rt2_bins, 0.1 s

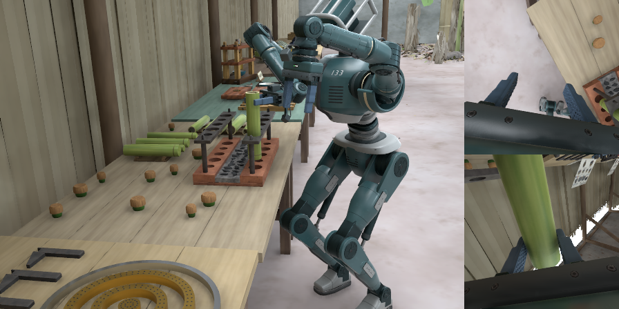R 481 17 1023, 100 0 0, 0 100 0, 47. L 584 378 1075, 18 -1 -98, 3 -100 2, 77. Base. Camera 1429 1380 1350, -51 -81 -30, -84 54 -5

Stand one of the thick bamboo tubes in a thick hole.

0 128 128 118 128 128 128 169 128 128 128 128 128 128 78 128 128 128
